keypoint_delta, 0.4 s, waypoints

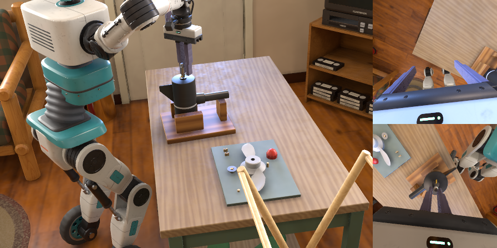R -55 702 1506, 0 100 0, -82 0 57, 16. L -169 644 1881, 0 100 0, 67 0 -74, 128. Base. Camera 924, -4 52 85, 100 8 0

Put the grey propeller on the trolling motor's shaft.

R510460506 B500500500
